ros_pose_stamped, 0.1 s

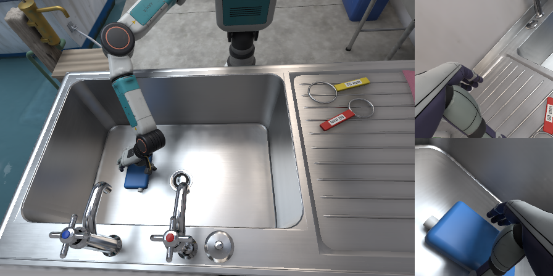R 599 -421 22, 0 0 -100, 1 -100 0, 93, tips 15 -16 119, 21 111 115, 4 111 120, -12 113 115, -28 108 94. L 586 316 520, 0 0 -100, -98 20 0, 93, tips 15 10 122, 21 -103 119, 4 -105 123, -13 -106 119, -28 -102 98. Camera 946 -63 886, -49 -9 -87, -4 100 -8
right_pose: {position: {x: 0.5986, y: -0.4209, z: 0.0223}, orientation: {x: 1.000, y: 0.007, z: 0.000, w: 0.001}}
right_gripper: {position: 0.0931}
right_thumb: {thumb_x: 0.0150, thumb_y: -0.0163, thumb_z: 0.1192}
right_index: {index_x: 0.0211, index_y: 0.1107, index_z: 0.1146}
right_middle: {middle_x: 0.0041, middle_y: 0.1108, middle_z: 0.1196}
right_ring: {ring_x: -0.0122, ring_y: 0.1131, ring_z: 0.1153}
right_little: {little_x: -0.0283, little_y: 0.1076, little_z: 0.0943}
left_pose: {position: {x: 0.5862, y: 0.3159, z: 0.5202}, orientation: {x: 0.633, y: -0.775, z: 0.000, w: 0.002}}
left_gripper: {position: 0.0931}
left_thumb: {thumb_x: 0.0150, thumb_y: 0.0098, thumb_z: 0.1220}
left_index: {index_x: 0.0212, index_y: -0.1035, index_z: 0.1190}
left_middle: {middle_x: 0.0040, middle_y: -0.1049, middle_z: 0.1229}
left_ring: {ring_x: -0.0125, ring_y: -0.1056, ring_z: 0.1194}
left_little: {little_x: -0.0283, little_y: -0.1016, little_z: 0.0984}

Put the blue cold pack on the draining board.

right_pose: {position: {x: 0.5989, y: -0.4210, z: 0.0186}, orientation: {x: 1.000, y: 0.007, z: 0.001, w: 0.001}}
right_thumb: {thumb_x: 0.0149, thumb_y: -0.0185, thumb_z: 0.1186}
right_index: {index_x: 0.0211, index_y: 0.1090, index_z: 0.1154}
right_middle: {middle_x: 0.0041, middle_y: 0.1087, middle_z: 0.1204}
right_ring: {ring_x: -0.0123, ring_y: 0.1110, ring_z: 0.1165}
right_little: {little_x: -0.0283, little_y: 0.1061, little_z: 0.0950}
left_pose: {position: {x: 0.5861, y: 0.3160, z: 0.5205}, orientation: {x: 0.632, y: -0.775, z: 0.000, w: 0.002}}
